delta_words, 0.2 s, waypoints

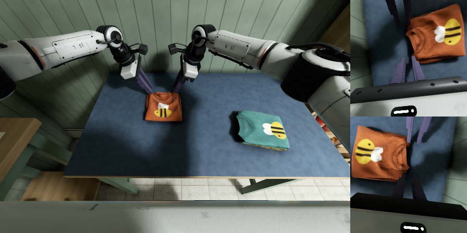R 4 441 482, -33 94 11, -3 -12 99, 20. L -122 441 479, 32 94 12, 2 12 -99, 20. Base. Head 0 54. Camera 479, 0 81 58, 100 0 0

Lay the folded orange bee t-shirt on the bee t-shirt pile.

R right 1 away 6 tipaway 2 L away 6 tipaway 2 B500500500
